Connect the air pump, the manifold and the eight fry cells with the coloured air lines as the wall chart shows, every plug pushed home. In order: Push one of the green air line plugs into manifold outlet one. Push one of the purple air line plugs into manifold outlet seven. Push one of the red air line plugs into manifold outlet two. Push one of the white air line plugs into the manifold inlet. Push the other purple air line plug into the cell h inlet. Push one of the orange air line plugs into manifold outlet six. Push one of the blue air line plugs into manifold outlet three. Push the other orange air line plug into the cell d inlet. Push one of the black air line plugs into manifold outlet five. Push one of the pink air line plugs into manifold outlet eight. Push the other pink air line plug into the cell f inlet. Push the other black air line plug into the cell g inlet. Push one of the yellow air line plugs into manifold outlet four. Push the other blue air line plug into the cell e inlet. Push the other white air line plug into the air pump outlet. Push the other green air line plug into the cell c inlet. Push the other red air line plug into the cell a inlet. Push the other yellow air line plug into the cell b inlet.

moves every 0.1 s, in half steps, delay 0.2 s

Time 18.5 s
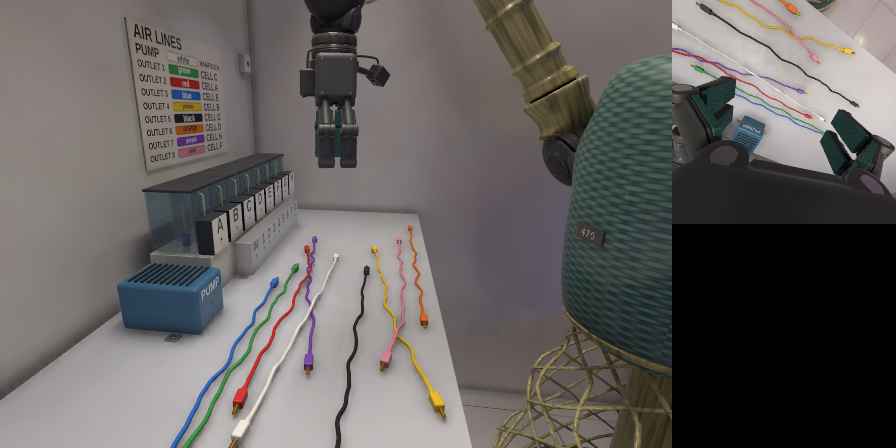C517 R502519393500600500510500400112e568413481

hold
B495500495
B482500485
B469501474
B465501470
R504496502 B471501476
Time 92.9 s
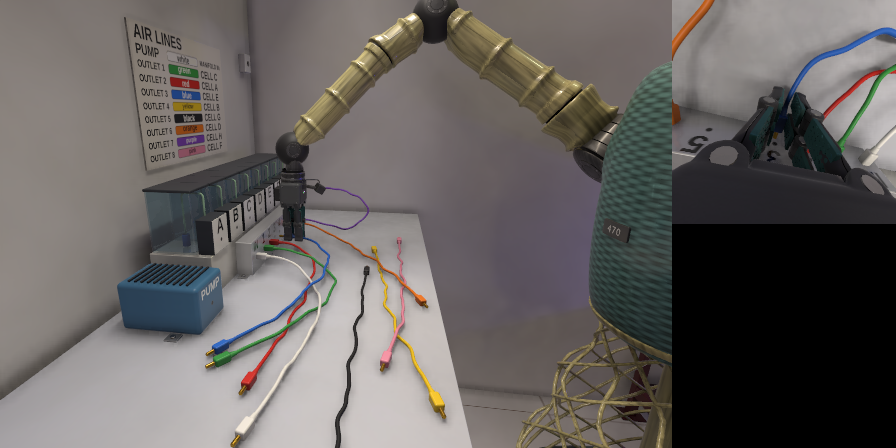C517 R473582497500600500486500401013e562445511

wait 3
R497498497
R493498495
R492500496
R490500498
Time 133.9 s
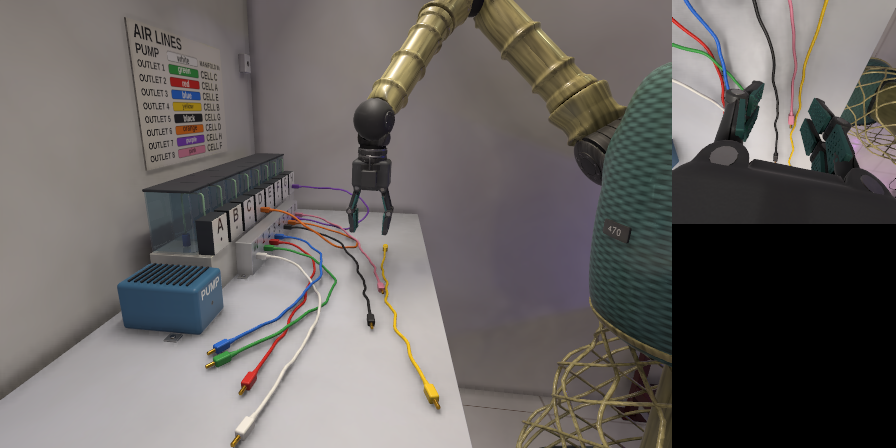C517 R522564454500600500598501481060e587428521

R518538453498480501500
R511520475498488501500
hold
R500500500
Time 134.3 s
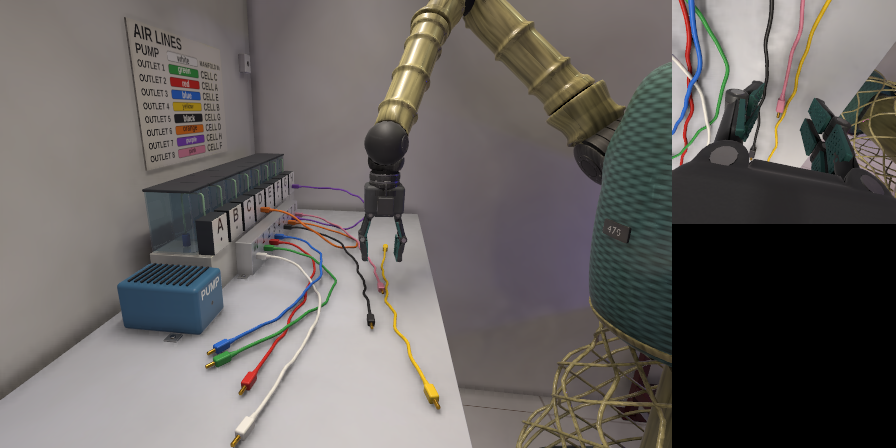C517 R528574442500600501600500499060e577430510

hold
hold
hold
R500502500
R498502501
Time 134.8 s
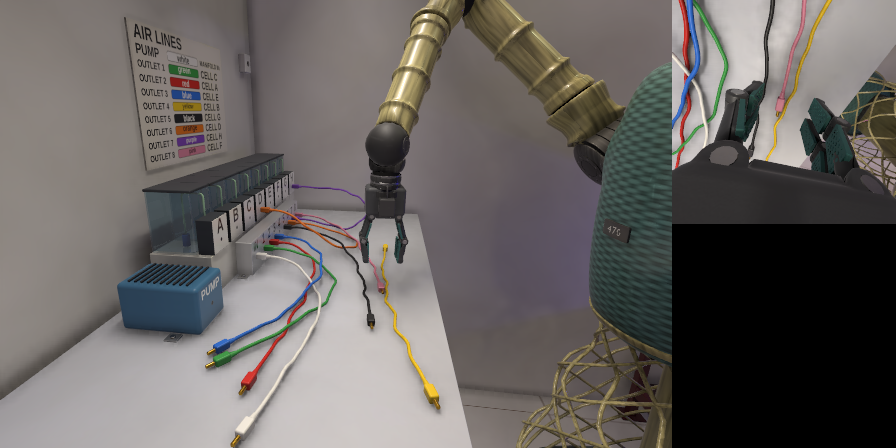C517 R528574442500600500600500500060e576430510

hold
hold
hold
R500520497500496500467e484514500
R499542496500494500500
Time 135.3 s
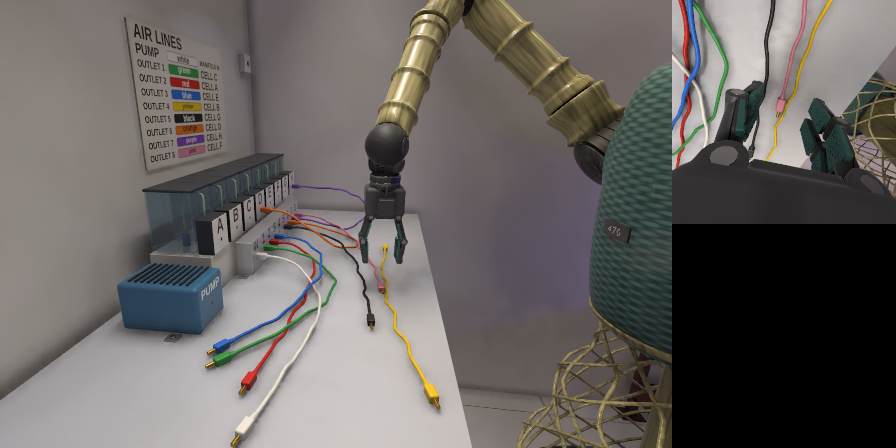C517 R527575442500600500600500500060e576430510

R497554497500494500500
R497552497500494500500
R500540500
R502528499
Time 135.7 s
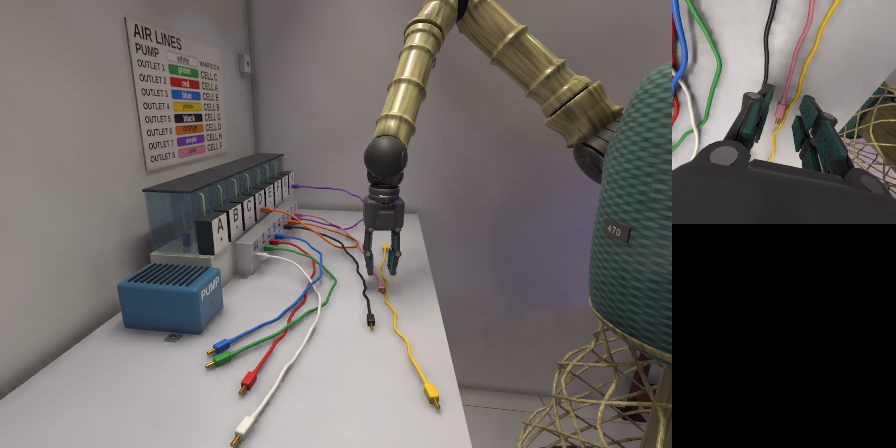C517 R527583442500600500600500504027e571434507

R502514499
hold
hold
R500502500500500500473
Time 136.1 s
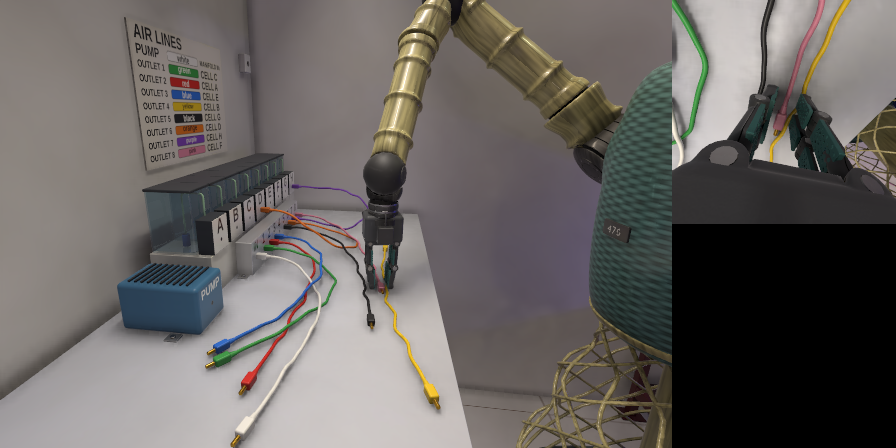C517 R527589442500600500600500505027e567437504

hold
hold
hold
hold
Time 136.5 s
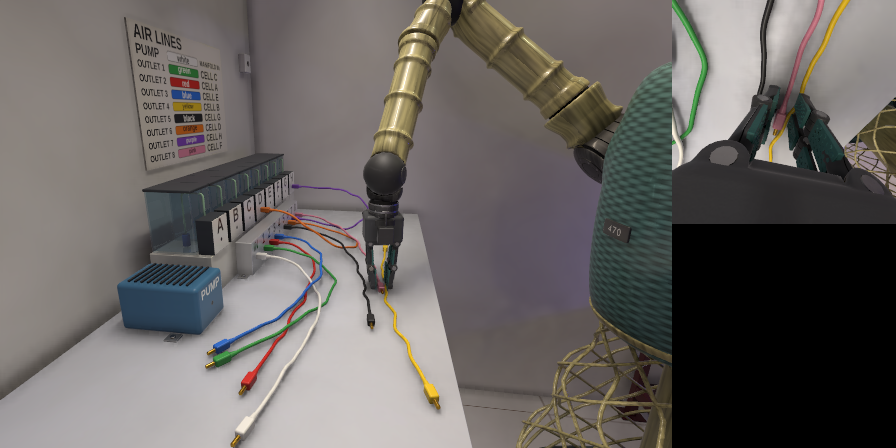C517 R527589442500600500600500505023e567437504

hold
R500476500
R498446504500502500500e534480532
R491422518500512500500e551474549
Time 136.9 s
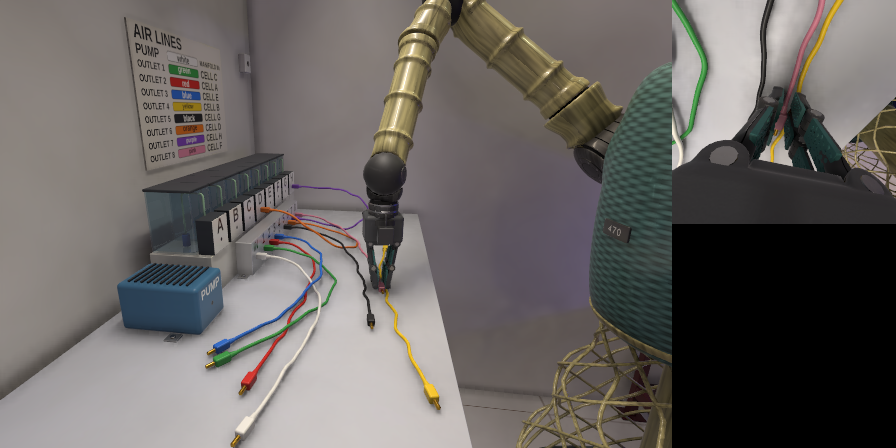C517 R527589442500600500600500505013e567437504

R484414534500522500500e562472553
R474418553500530500500e563474554
R468428565500536500500
R463434575500542500500
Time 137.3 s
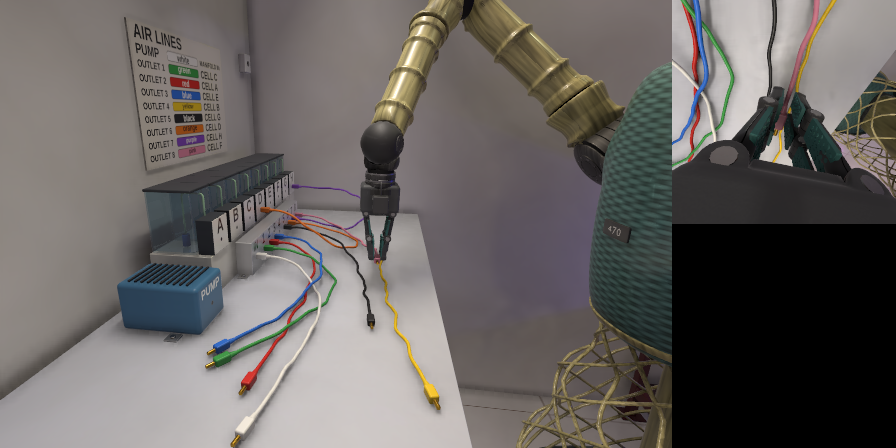C517 R524572447499600500600501494013e577431513

R462442579502544499500
R458450584502546499500e540492529
R458462587502548499500e530496524
R456476591502552499500e521498516
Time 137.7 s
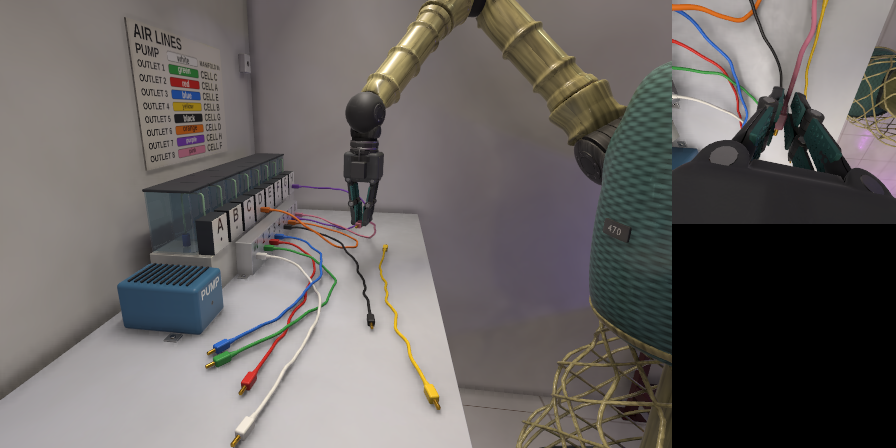C517 R516558464500600499593500462013e590427523

R453486594503554500500e510498509
R454494595503554500500
R454498595501552502500
R454500595501552502500
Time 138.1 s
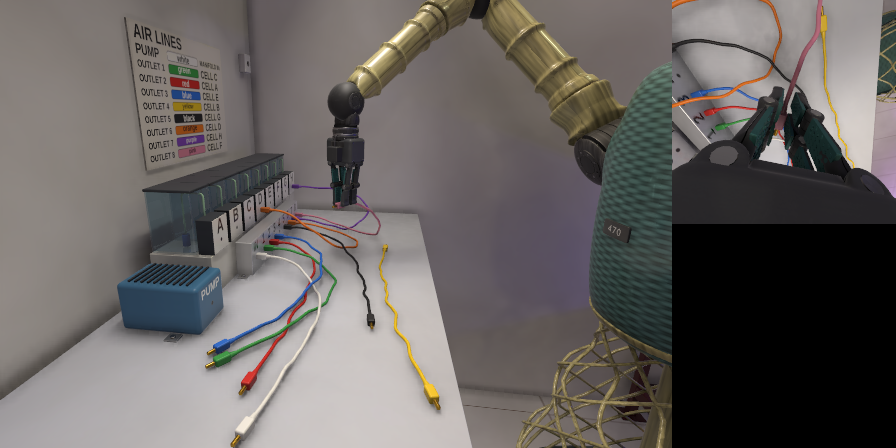C517 R506553484500600500571500429013e595427528

R454498595503552500500e490510503
R455498592503550500500
R453498594501550502500
R454498595501546502500
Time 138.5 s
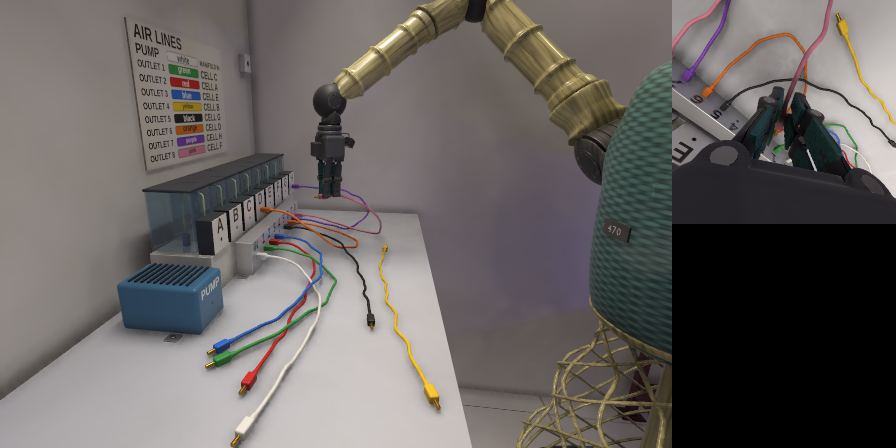C517 R496553505500600500538500407013e594429530

R455498592502542499500
R452500592503538500500e472530510
R448508588501534502500e468536511
R445524569501526502500e456542503
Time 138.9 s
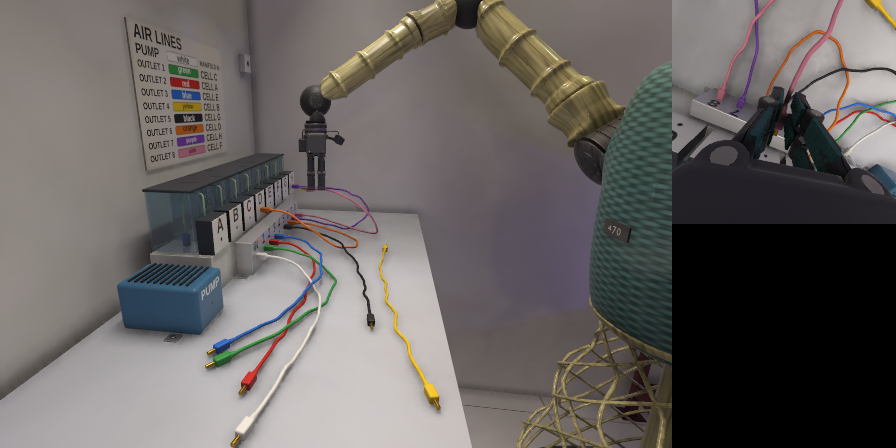C517 R487552524500600499508499400013e590433531

R445538546501518502500
R453540521501510502500
R467530507
R484516500
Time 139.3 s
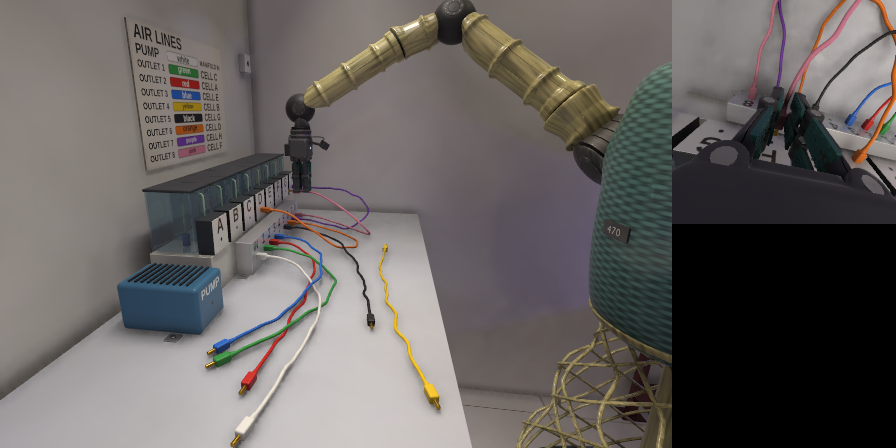C517 R473558540501600500486500401013e580442533

R496504498
hold
hold
hold
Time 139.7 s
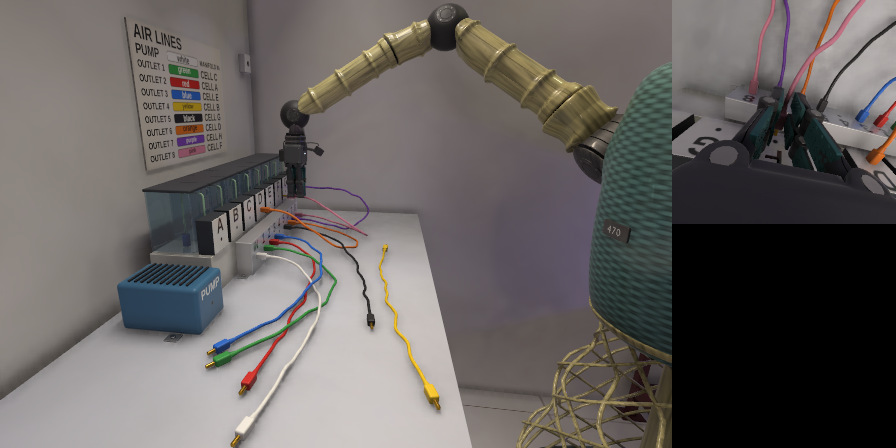C517 R470562540500600500485500401013e576446532

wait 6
R495498497
R489498493
R489498496
R490500498
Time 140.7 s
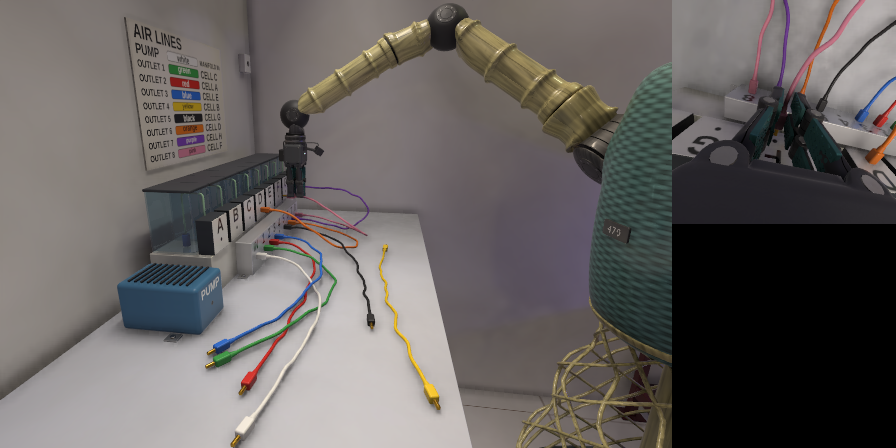C517 R470562540500600500485500401013e575447532

R489502499
R487504500
R488502502
R493500501
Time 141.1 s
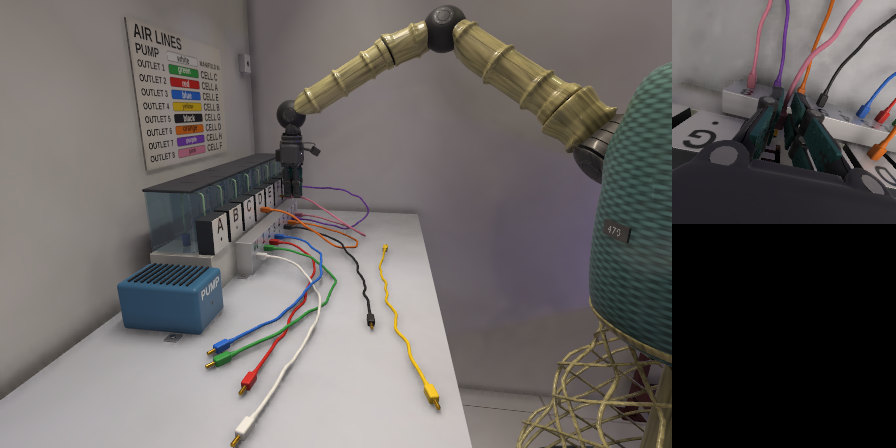C517 R467562540500600500485500401013e573448531

hold
hold
hold
R492498499
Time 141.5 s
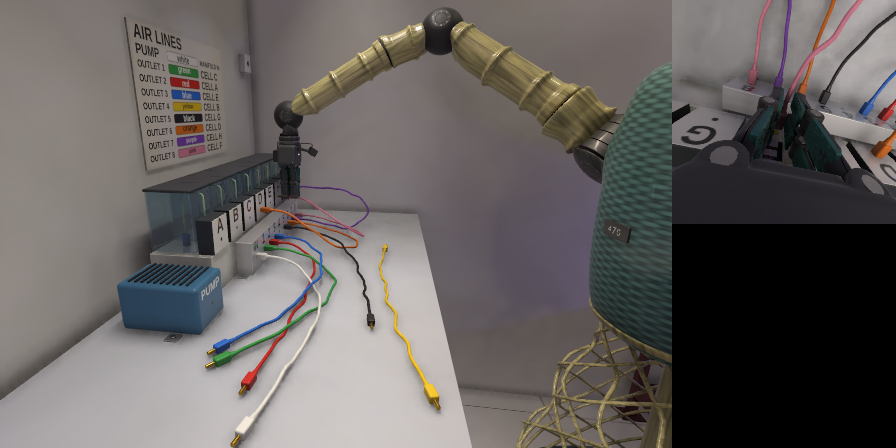C517 R466562540500600500485500401013e572449530

R486498502
R480500501
R478500502
R480500501
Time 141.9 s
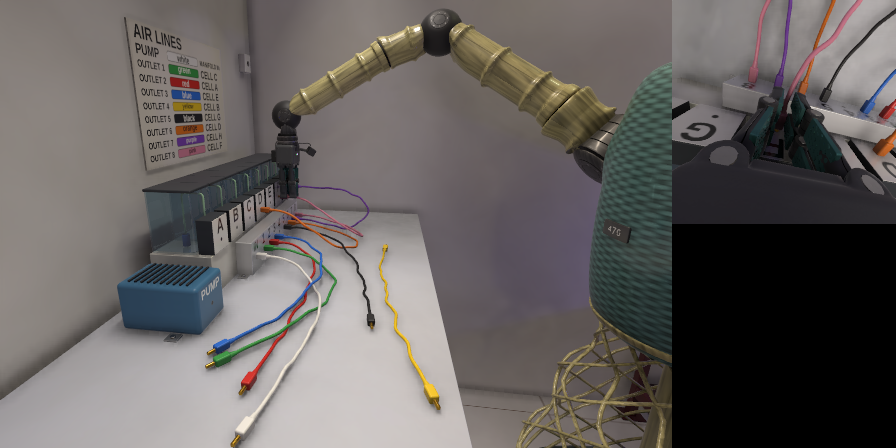C517 R465562540501600500485500401013e571450530

hold
hold
hold
R494500499
R497500500503500503515
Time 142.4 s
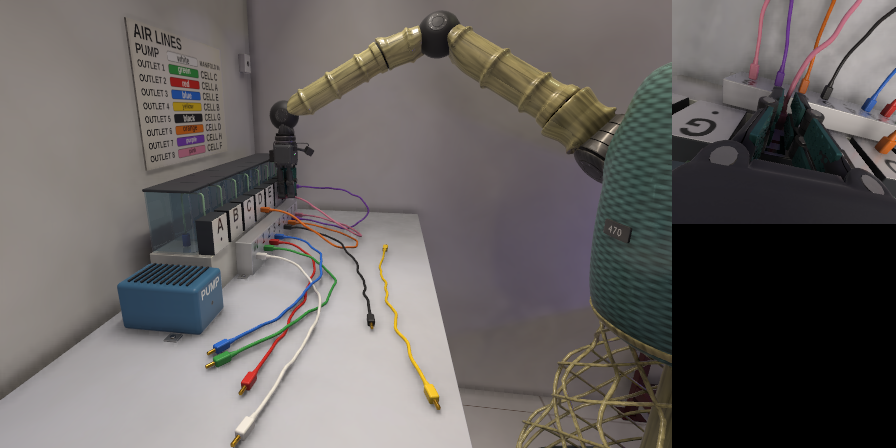C517 R463562541501600500485500401013e569452529

R499500498501500502500
hold
hold
R503494500
